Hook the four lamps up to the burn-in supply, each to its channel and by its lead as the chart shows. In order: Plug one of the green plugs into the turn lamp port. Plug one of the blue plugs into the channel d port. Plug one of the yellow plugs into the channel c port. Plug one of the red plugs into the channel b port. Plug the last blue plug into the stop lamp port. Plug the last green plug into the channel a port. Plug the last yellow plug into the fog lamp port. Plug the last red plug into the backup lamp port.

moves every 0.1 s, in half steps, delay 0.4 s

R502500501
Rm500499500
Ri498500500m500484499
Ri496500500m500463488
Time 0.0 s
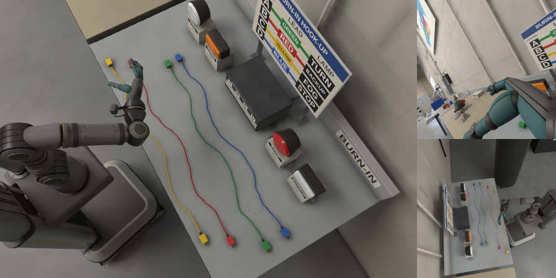C571 R430742389430516569568484572081t513490603i518589604m503590605e374715323

Ri496500500m501452468
Ri497500500m502462463
Rm502482471
hold
Rm500498494
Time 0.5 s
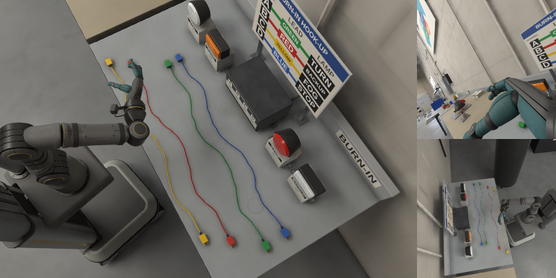C571 R430742389430517570568484572079t513490603i516589604m503574604e374715323

Rm500500496
B503503497
B511510489
R501500503 B523520478
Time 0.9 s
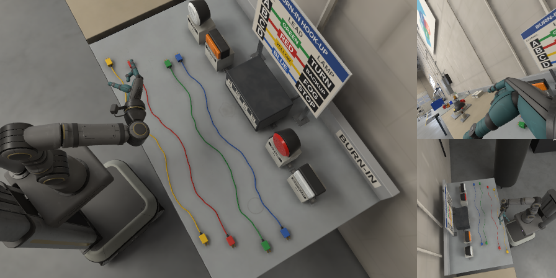C571 R430742389430517570568484572061t513490603i513589604m505537567e374715323

B535528468
B543535461
B548539456
B549540454
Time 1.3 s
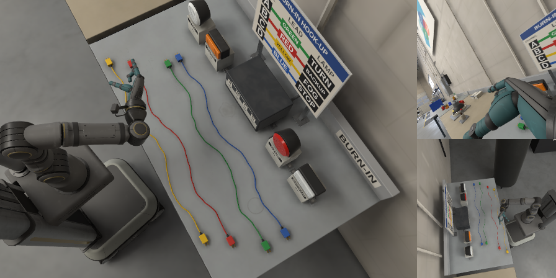C571 R432742390431516571569483570061t513489603i513589604m505537563e374715325

B547538456
B542534462
B533528469
B522519479
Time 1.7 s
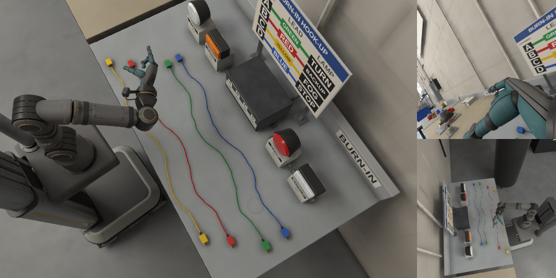C571 R444742404440517578576484562061t513489603i513589604m505537563e379715344

B510509490
hold
hold
hold
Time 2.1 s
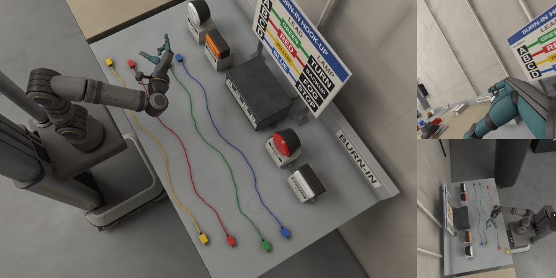C571 R456742416448517584582484555061t513489603i513589604m505537563e386715363

hold
hold
hold
R503524504490504497500t500505501i499495501
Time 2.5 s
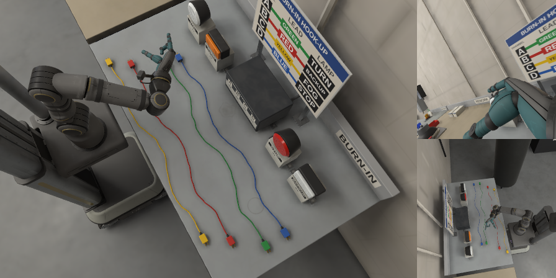C571 R457742416449517584583484554061t513489603i513589604m505537563e387715365

R505552511481508491500t500511501i499490501
R508584519469512488500t500512501i500488501
R509606525462514485500t500513500i500487500
R508622529456514484500t500512500i500488500
R508632529454514484500t500512500i500489500
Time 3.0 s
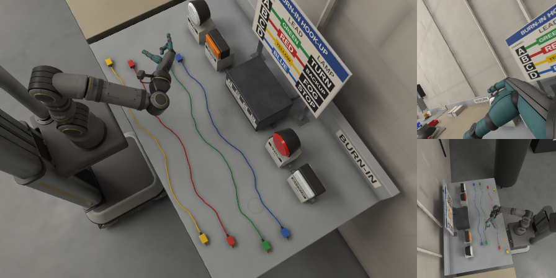C571 R457742416449517584583484554059t513490603i513588604m505537563e387715365

R510638530451514486500t501512500i501489500m500500499
R510642530451512488500t500501500i500499500
R510642530451512488500t500501500i500497500
R508640529455510490500t501516497i502482496m500500498
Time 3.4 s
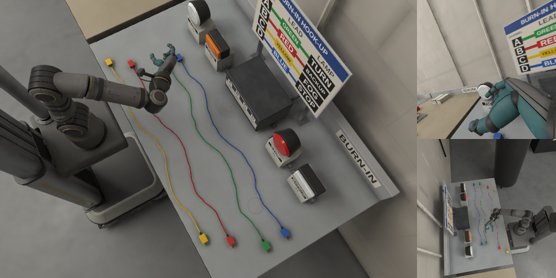C571 R459757420456535583585487551036t513505604i513572605m505537563e386715366

R507624525459508493500t500501500i500499500m500500501
R505604521466506496500m500500501
R504568513476504497500t499493501
hold
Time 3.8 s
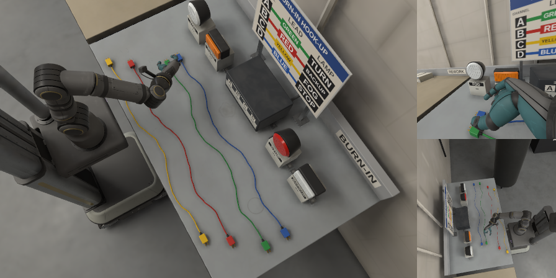C571 R460780424465558574588494547026t513512605i513565605m505537562e389716367

R502514502
hold
Ri500501500
hold
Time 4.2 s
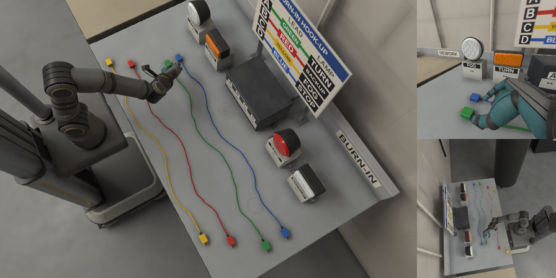C571 R461798427469572562589500545023t513515605i513563605m505537562e395717369

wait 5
R502498500
hold
hold
R502500500
hold
hold
R498512514t500502500i500499500
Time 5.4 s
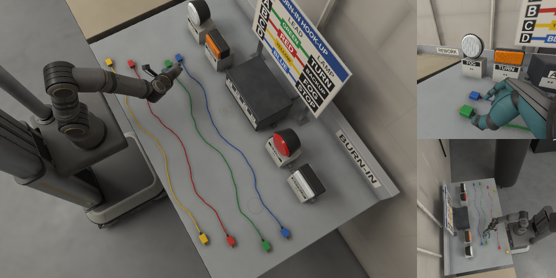C571 R462799427470574561590500544024t513514605i513565605m505537562e395717370

R496526528t500507499i500494499m500500499
R493538537t500503500i500498500m500499500
R491542541500498500500t500505500i500496500m500500499
R489542537t501510498i501491499m500500498
R490538531t500499500i500500501m500500501
R491534525i500502500m500500501
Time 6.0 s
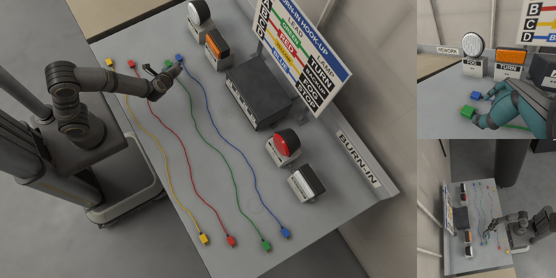C571 R461801430470574561590500544019t513517604i513562605m505537562e396717370

R491530521
R494522513
R497512508
Rt500499500
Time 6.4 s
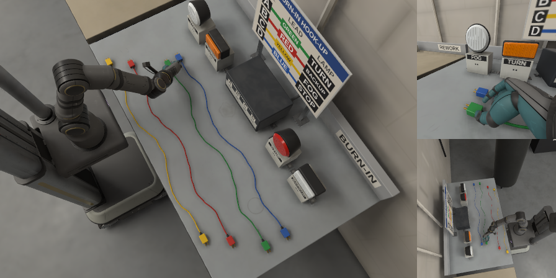C571 R460808435469574560589500545012t513522604i513558605m505536562e401719372

Rt500503500i500498500
Rt500505500i500496500
hold
Rt500504500i500496500
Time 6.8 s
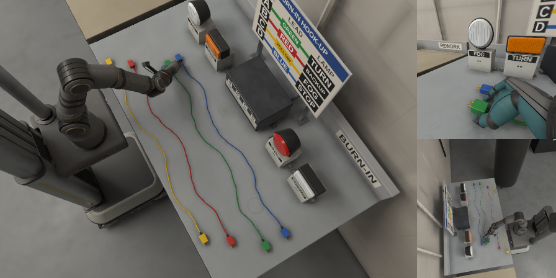C571 R459811438469574560589500545018t513518604i513561605m505536562e404720374

Rt500504500i500496500
Rt500504500
Ri500496500
Rt500503499i500497499
Rt500509497i501490497m500500498
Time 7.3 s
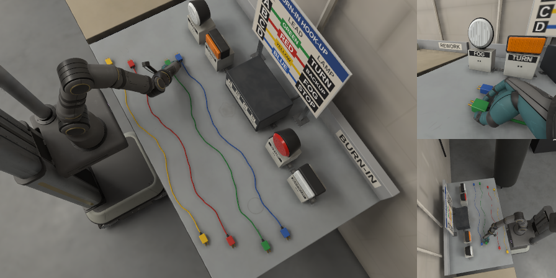C571 R459811438469574560589500545013t513522604i513558605m505536562e404720374

Rt501516495i502485495m500500497
Rt501516495i502485495
Rt501511497i502489497m500500497
Rt500506498i501494498m500500497
hold
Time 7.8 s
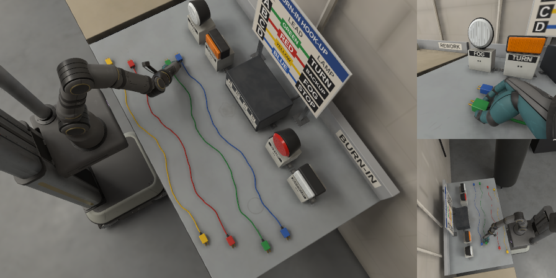C571 R459811438469574560589500545009t513524604i513555605m505537561e404720374

Rm500500497
hold
hold
Rm500500498e503500492
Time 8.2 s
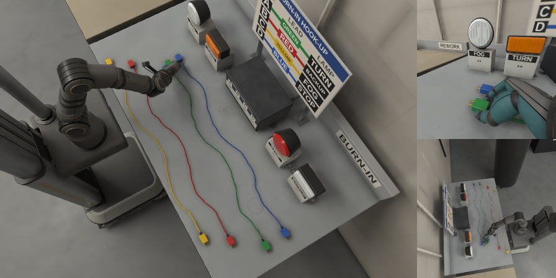C571 R459811438469574560589500545008t513525604i514555605m505537558e404720374

Re509502481
Re514502470
Rt501507499m500501499e517504464
Re518506458
Re520508454
Re523510449
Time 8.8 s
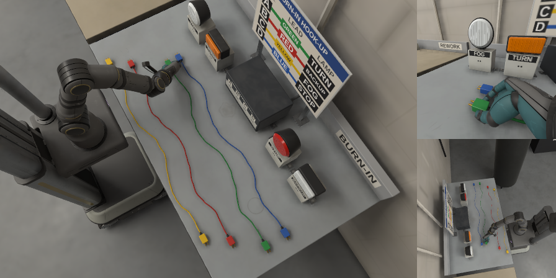C571 R459811438469574560589500545009t513524604i513555605m506537554e404720373

Rt500508498i501492499m500500499e526514443
R500500500e529520435
Ri501491498e532526427
Rt500510497i501490497e535536420
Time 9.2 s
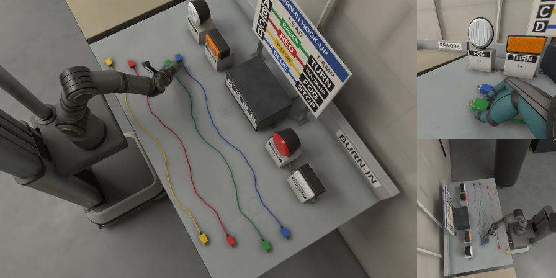C571 R459811438469574560589500545009t513525604i513555605m505538553e407721367

Rt500512496i501488496e538546410
Rt501514496i502486496e541560404
Rt501515495i502485495e540566406
R502498500t501516495i502484495e534560426
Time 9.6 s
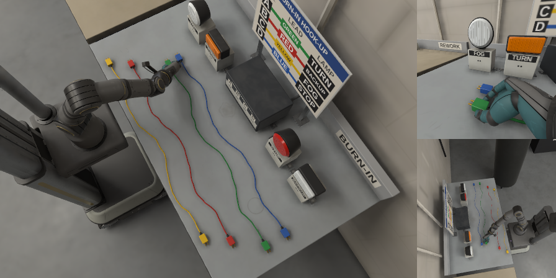C571 R459811438469574560589500545009t514525604i513555605m506538553e411723358

Re523544451
hold
R502488500
R502462500502502500500t500511497i502489497
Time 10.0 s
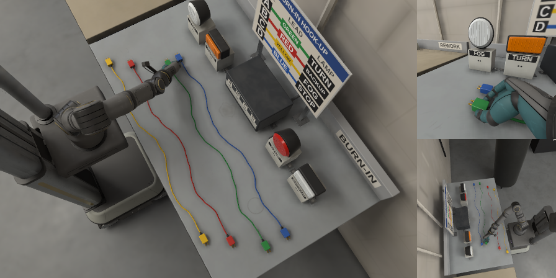C571 R459811438469574560589500545008t514525604i513554605m506538552e417731344

R504434499500506500500t500506498i501494498
R509412495500518500500e398412567
R513416494500528500500i501493498e401432550
R519438492500540500500t500508498i501492498e444476499
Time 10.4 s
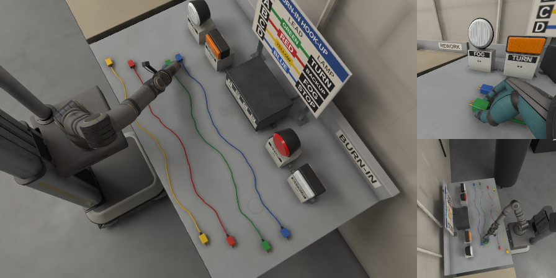C571 R459811438470574561589500545008t513525604i513554605m506537552e419736338

R523464491500546500500t501510498i502490498e499524443
R526480489500552500500t500508498i501492498e537552416
R526486487500552500500t500507498i501493498e546556427
R526488487500554500500
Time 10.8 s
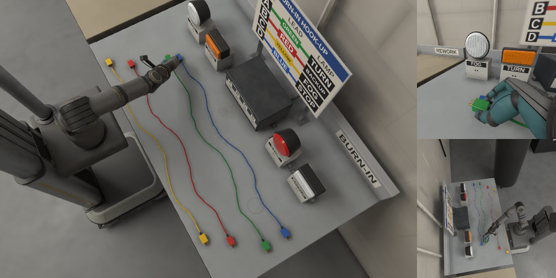C571 R460800437474574563592500539009t513524604i513555605m506537552e406723347

R525490491502554500500
R527494491502554500500t501508498i501492498
R527496491500554498500t501507498i501493498
R527496491500554498500
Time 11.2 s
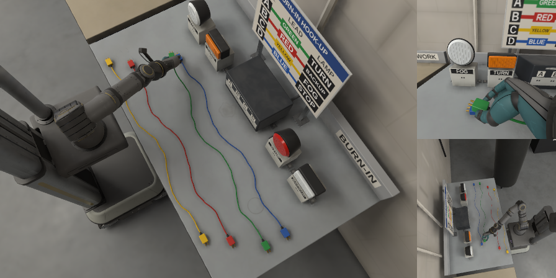C571 R463795436488574566598500517009t513525604i513555605m506537552e407727339

R525496491500554498500t501508498i501492498
R525498491500554500500t501507498i501493498
R527500491500554500500
R527500493498554500500t501508498
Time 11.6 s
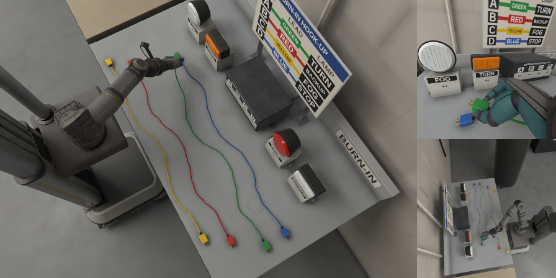C571 R469794434510573567599501485009t512525604i513555605m506537552e410729339

R527500493498552500500t501510498i502491498e520496563
R527500493498552500500t500508498i501492498e526504560
R527502493500554500500t500507499i501493499e535512557
R527504493500554500500i501493498
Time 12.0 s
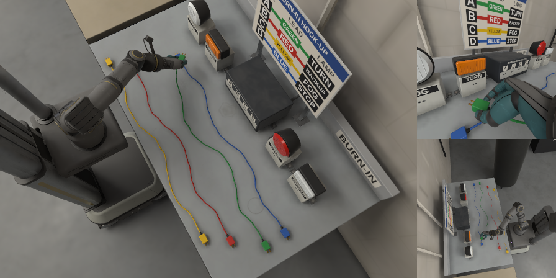C571 R473794433526573563592500461009t513524604i513555605m506537552e411726347

R533510498500552500500t501507498i501492498
R542522503500550500500t501507498i501493498
R549534510500542500500
R552544517498530500500
